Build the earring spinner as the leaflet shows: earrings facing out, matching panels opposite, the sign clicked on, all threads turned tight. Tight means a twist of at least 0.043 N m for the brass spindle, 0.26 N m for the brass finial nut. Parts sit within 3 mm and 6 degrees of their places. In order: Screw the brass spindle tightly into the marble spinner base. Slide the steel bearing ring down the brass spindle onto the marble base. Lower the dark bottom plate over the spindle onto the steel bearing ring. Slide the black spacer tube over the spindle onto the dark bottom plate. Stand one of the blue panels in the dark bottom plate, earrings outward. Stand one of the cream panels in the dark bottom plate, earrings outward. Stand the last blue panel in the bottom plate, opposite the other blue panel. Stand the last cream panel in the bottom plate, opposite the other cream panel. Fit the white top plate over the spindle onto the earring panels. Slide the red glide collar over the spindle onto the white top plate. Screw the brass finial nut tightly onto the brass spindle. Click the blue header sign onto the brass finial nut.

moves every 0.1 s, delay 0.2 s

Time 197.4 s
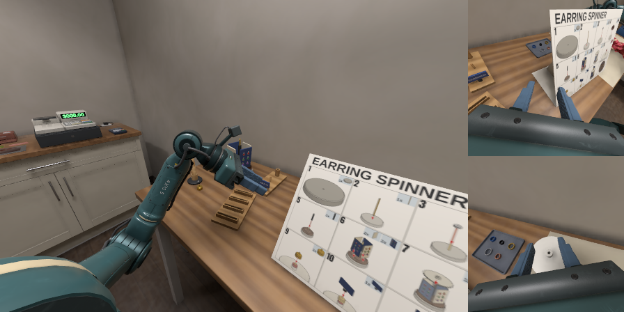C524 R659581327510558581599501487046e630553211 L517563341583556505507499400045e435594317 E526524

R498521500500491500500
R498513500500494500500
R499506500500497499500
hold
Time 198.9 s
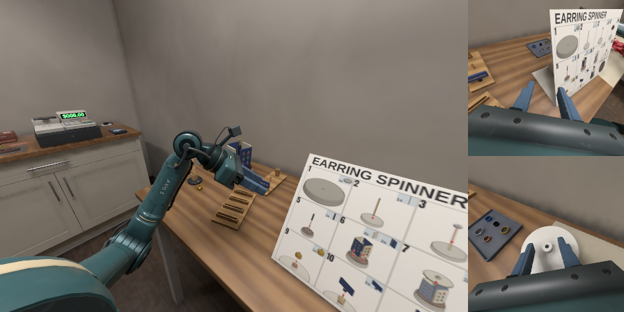C524 R658598331495557582600500506046e629562218 L517563341583556505507499400045e435594317 E526524

R500505502
R500502501500500500500
hold
R500500500
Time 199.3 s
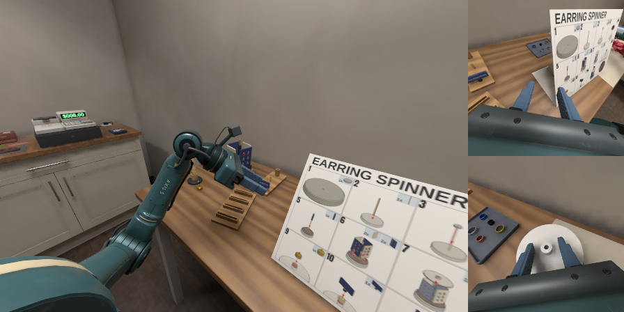C524 R658602333495557582600500506046e628564221 L517563341583556505507499400045e435594317 E526524

hold
R500500500500500500460
R500500500500500500460
R500500500500500500460
R500500500500500500465
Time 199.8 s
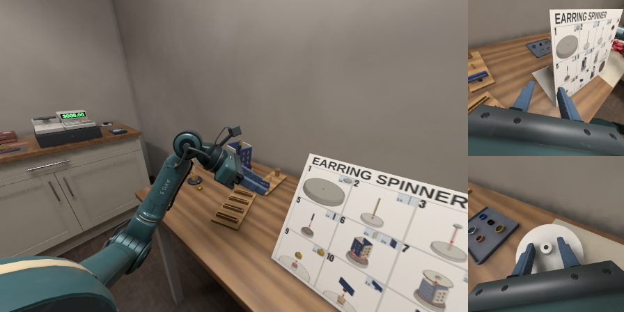C524 R658602333495557582600500506040e628564221 L517563341583556505507499400045e435594317 E526524

hold
hold
hold
R500497500
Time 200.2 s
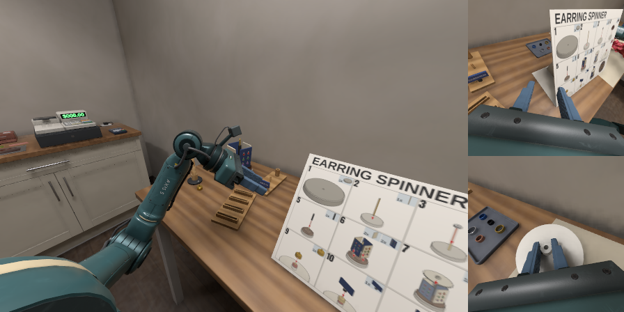C524 R658602333495557582600500506021e628564221 L517563341583556505507499400045e435594317 E526524

R500493500
R500486500
R501480500
R501471500
R500463500
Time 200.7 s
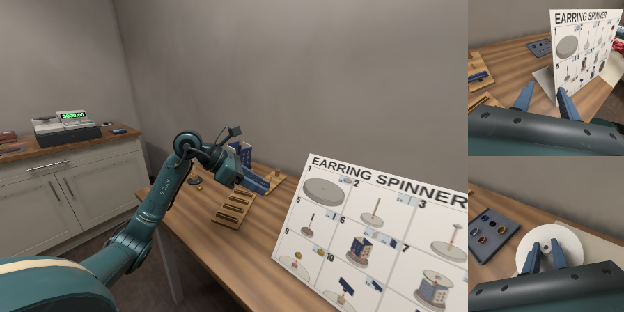C524 R658600333495557582600500506021e628563221 L517563341583556505507499400045e435594317 E526524

R500457500
R500454500
R500452500
R500451501
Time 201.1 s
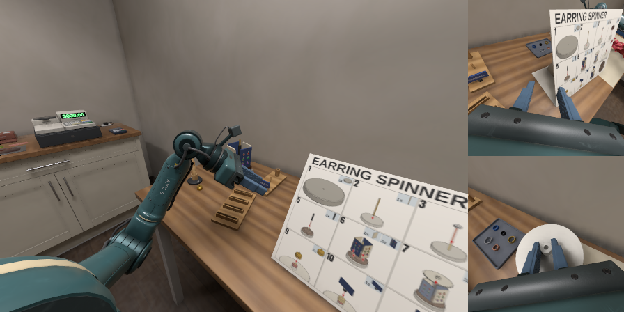C524 R658582333495557582600500506021e629555221 L517563341583556505507499400045e435594317 E526524

R500450501
R500450501
R500451500
R500452500
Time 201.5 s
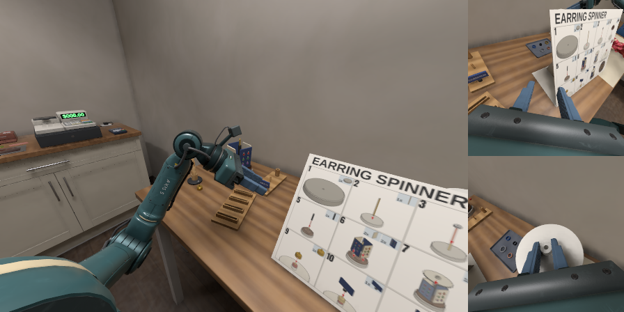C524 R658563333495557582600500506021e629549223 L517563341583556505507499400045e435594317 E526524

R501457500
R500464501
R500475500
R500484500
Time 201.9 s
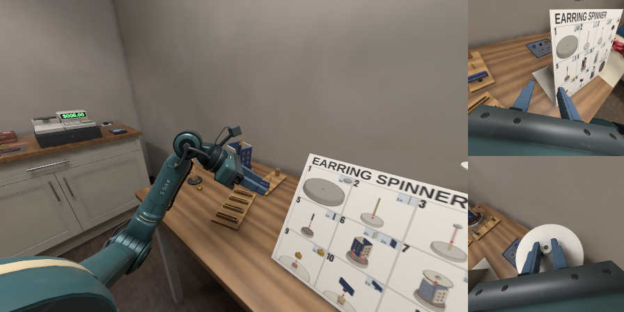C524 R658541333495557582600500506021e627538229 L517563341583556505507499400045e435594317 E526524

R500493500
R500497500
hold
hold
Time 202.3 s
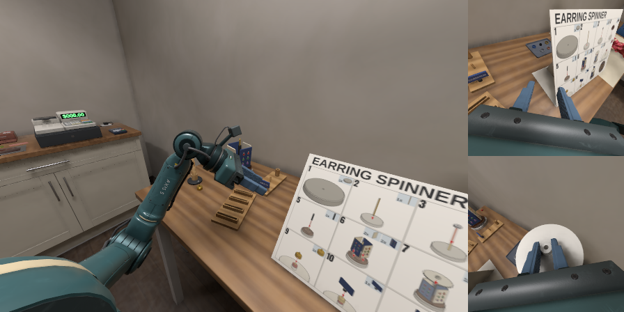C524 R658535333495557582600500506021e626536230 L517563341583556505507499400045e435594317 E526524

hold
B500502500
B500505500
B499510500
B499514500
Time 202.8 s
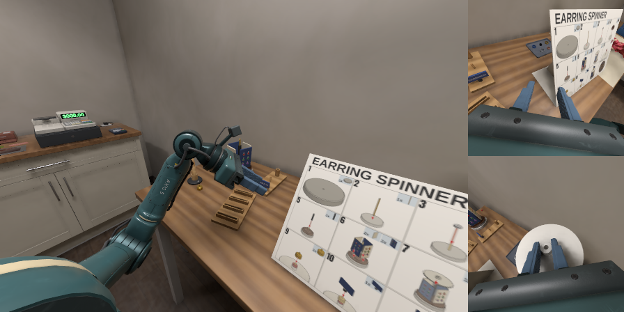C524 R658535333495557582600500506021e626536230 L517563341583556505507499400045e434594317 E526524

B498518500
B498521499
B498524499
B498527500
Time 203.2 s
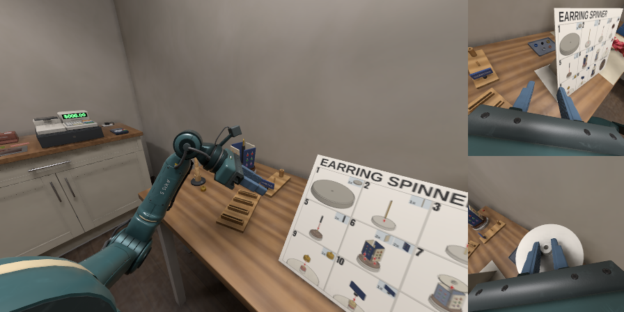C524 R658535333495557582600500506021e626536230 L517563341583556505507499400045e434594317 E526524

B498530500
B498532499
B497534499
R500500500 B497535500
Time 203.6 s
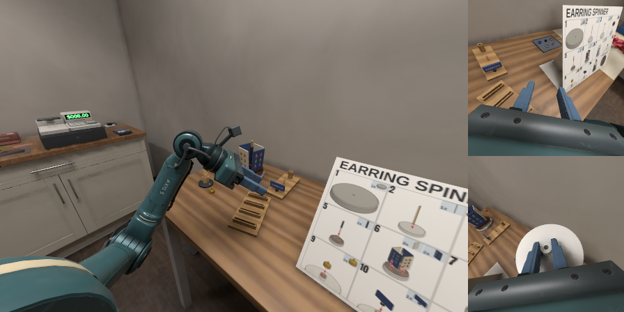C524 R658535333495557582600500506021e626536230 L517563341583556505507499400045e434594317 E526524

B497537500
B497538499
B497538499
B497537499
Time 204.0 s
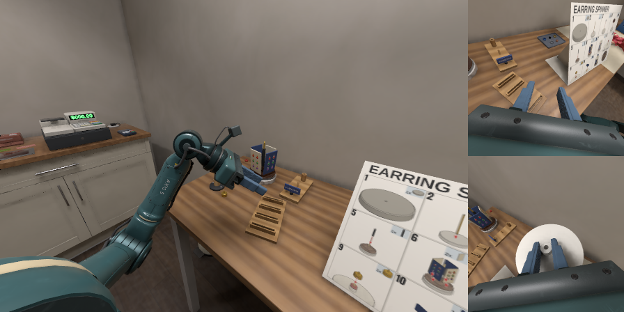C524 R658535333495557582600500506021e626536230 L517563341583556505507499400045e435594317 E526524

B497537500
B497536500
B497535499
B497533499
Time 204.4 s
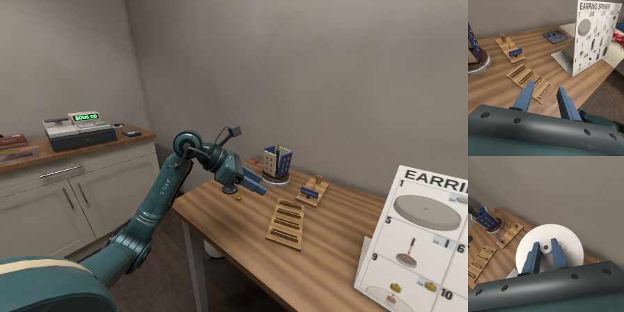C524 R658535333495557582600500506021e626536230 L517563341583556505507499400045e434594317 E526524

B498531500
B498529500
B498526499
B498522499
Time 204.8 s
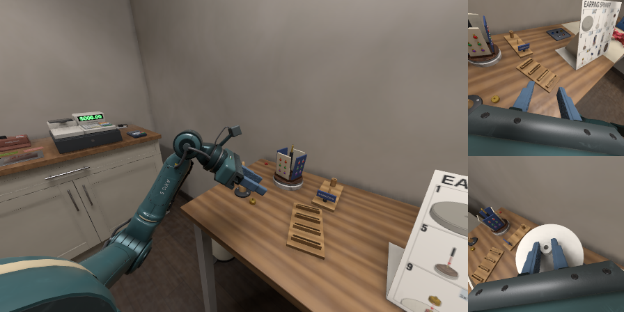C524 R658535333495557582600500506021e626536230 L517563341583556505507499400045e435594317 E526524

B498519500
B499516500
B499512500
B499508500
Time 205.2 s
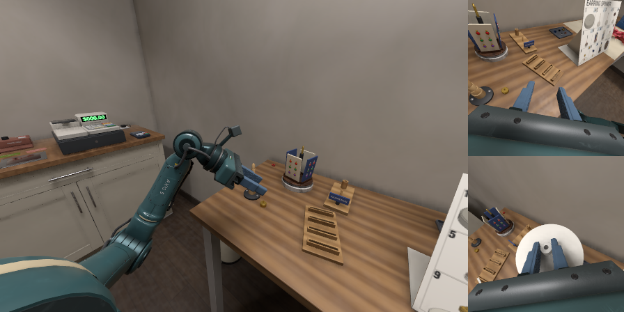C524 R658535333495557582600500506021e626536230 L517563341583556505507499400045e435594317 E526524

hold
B501502502
B505505506
B509510512
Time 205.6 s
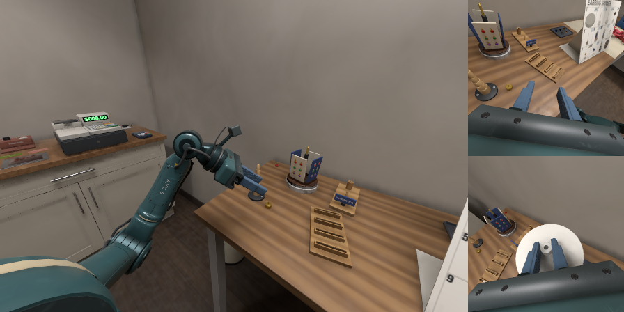C524 R658535333495557582600500506021e626536230 L517563341583556505507499400045e435594317 E526524

B513515519
B516520525
B519525530
B522529534
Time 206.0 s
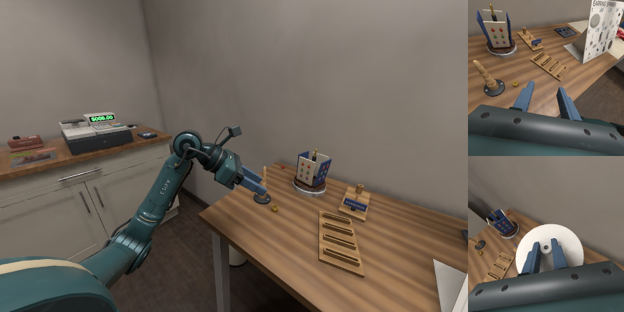C524 R658535333495557582600500506021e626536230 L517563341583556505507499400045e434594317 E526524

B525532538
B527534542
B528535544
B529537545
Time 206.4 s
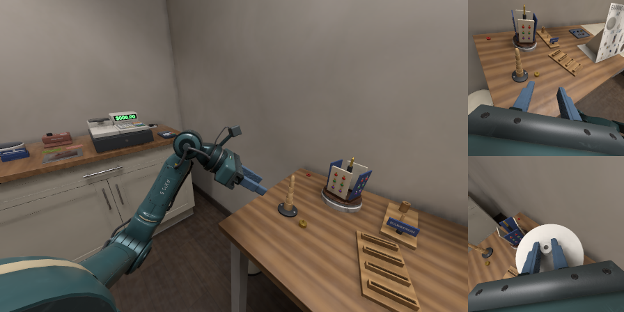C524 R658535333495557582600500506021e626536230 L517563341583556505507499400045e434594317 E526524

B530538546
B530538546
B528536545
B527535543
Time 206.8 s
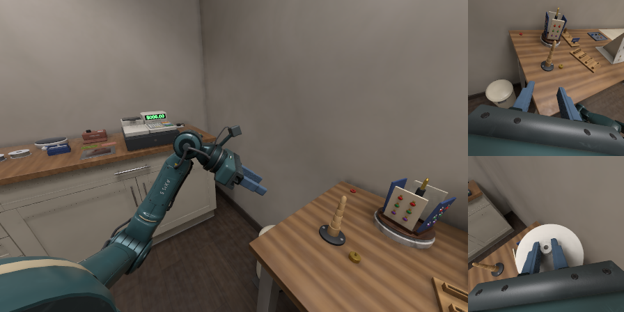C524 R658535333495557582600500506021e626536230 L517563341583556505507499400045e434594317 E526524

B525533540
B524529536
B521525531
B518522527
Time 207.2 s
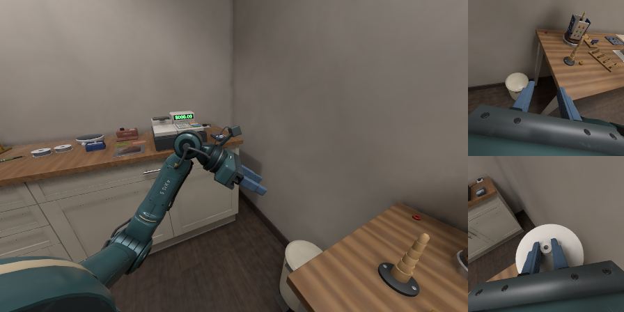C524 R658535333495557582600500506021e626536230 L517563341583556505507499400045e435594317 E526524

B514518522
B510512516
B506507509
hold
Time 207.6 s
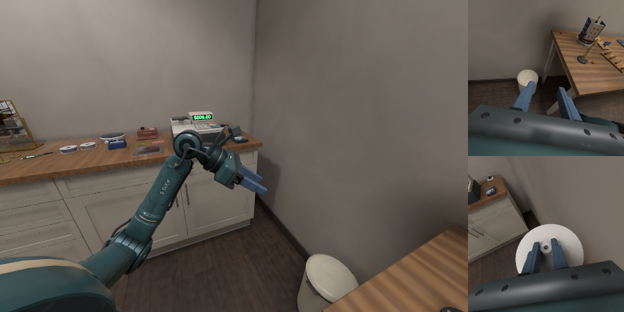C524 R658535333495557582600500506021e626536230 L517563341583556505507499400045e435594317 E526524

hold
hold
E493500
E473501
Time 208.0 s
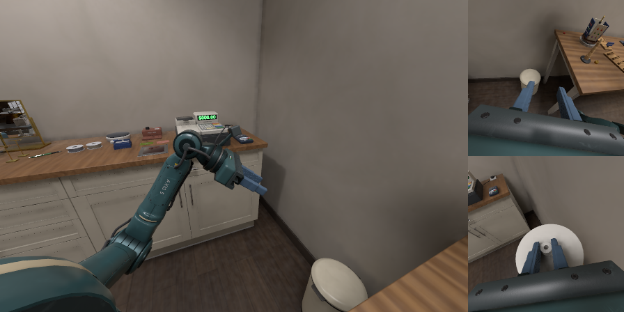C524 R658535333495557582600500506021e626536230 L517563341583556505507499400045e435594317 E526524

E444502
E412503
E383504
E362505
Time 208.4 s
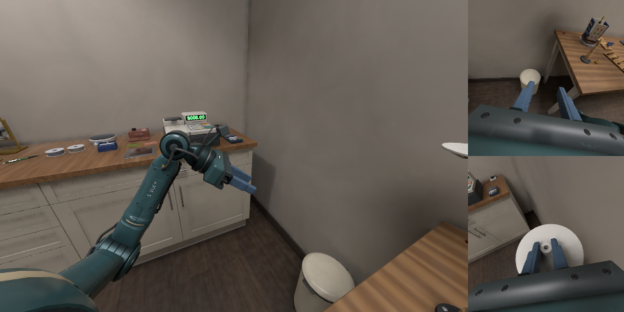C524 R647535348487557581599500516021e625536243 L506563342582556513517499401045e426594310 E521524

E348505
E344505
E350505
E365505
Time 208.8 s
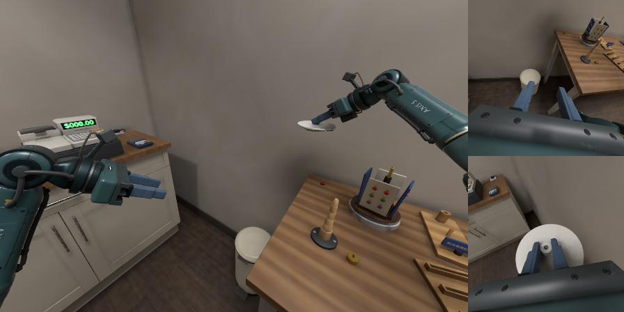C525 R560534407446557562575500566021e597536306 L444562328562556554566499425045e393593259 E489525

E388504
E418503
E452502
hold
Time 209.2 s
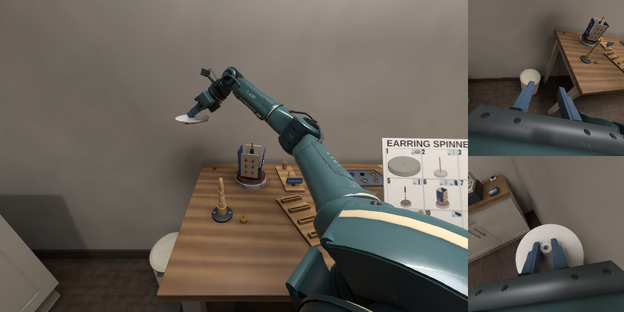C526 R445534409420557519524500597021e533535348 L395562277520556580597499477045e393593191 E454526

hold
hold
hold
hold
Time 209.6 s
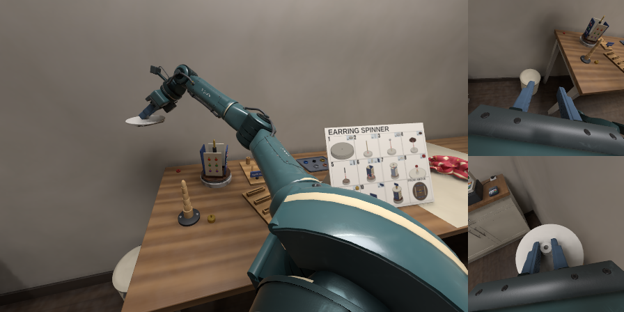C527 R416534398418557506507500600021e513535352 L388562260506556583600499493045e401592175 E444526

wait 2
Re498505500
Re495509500
Re492511500
Re491513499
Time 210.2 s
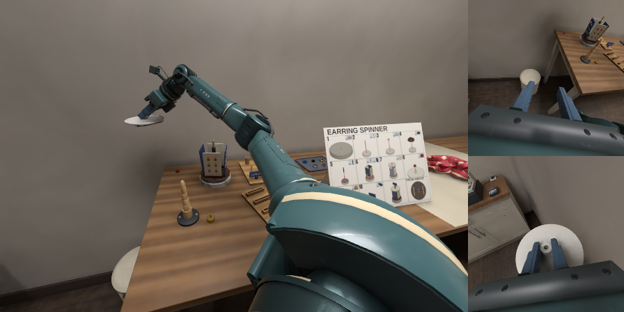C527 R415534398418557506507500600021e512536352 L388562259506556583600499493045e401592174 E444526

Re490512499
Re492509499
Re490510498
Re490509498
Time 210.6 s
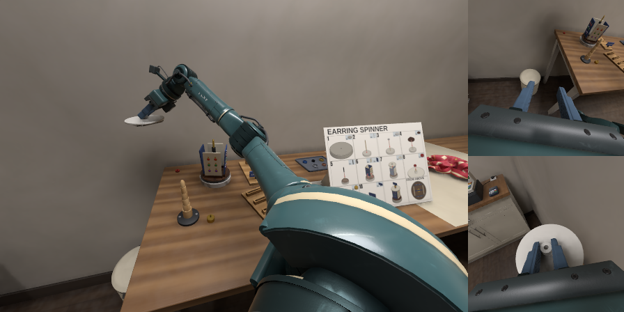C527 R415534398418557506507500600021e508541352 L388561259506556583600499493045e401592174 E444526

Re489510497
hold
hold
R500499500
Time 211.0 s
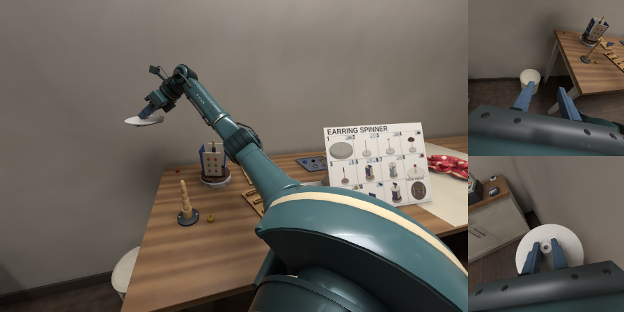C527 R415534398418557506507500600021e504545351 L388562259506556583600499493045e401593174 E444526

hold
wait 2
R506501499500502500500e505508502
R514504498500505500500
R526508497500508500500
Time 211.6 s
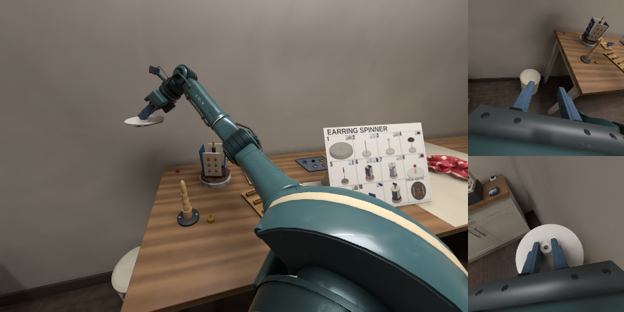C527 R415534398418557506507500600021e503545351 L388562259506556583600499493045e401592174 E444526

R536511496500511501500
R545515494499514501500
R550517493499515500500
R552517493500516500500
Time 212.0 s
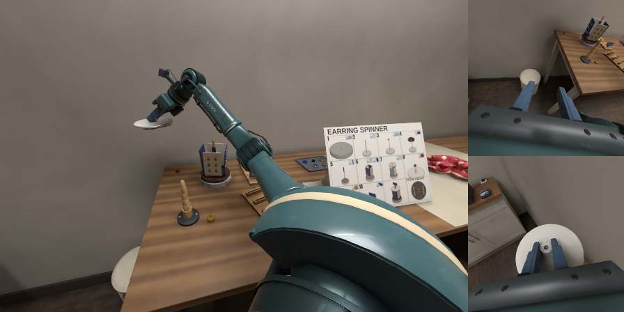C527 R426537397419557516519500598021e516554353 L388561259506556583600499493045e401592174 E444526

R552517493500516500500
R548516493499514500500
R542513494499512500500
R530509495499509499500
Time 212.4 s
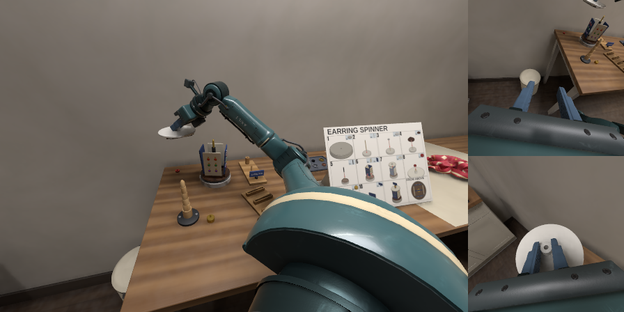C527 R448544394426557535543500590021e544558352 L388561259506556583600499493045e401592174 E444526

R519506497500506499500
R509503499
hold
hold
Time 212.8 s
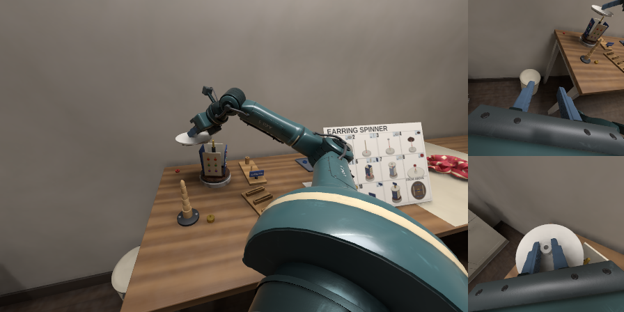C527 R461549391432558545555500583021e564548345 L388561259506556583600499493045e401592174 E444526

hold
hold
R500500500
R499500500
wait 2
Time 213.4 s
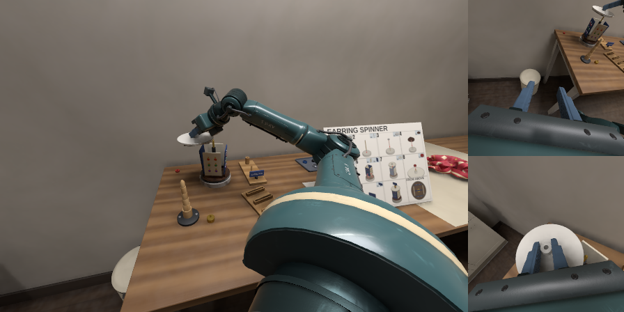C527 R462549391432558546556500583021e565547345 L388561259506556583600499493045e401592174 E444526

hold
R503499503
R507500506
R512501510
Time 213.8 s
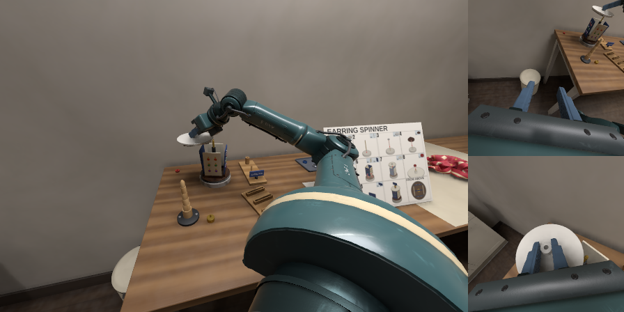C527 R462549391432558545555500583021e564548345 L388561259506556583600499493045e401592174 E444526

R516500514
R519500517
R520500517
R519500517
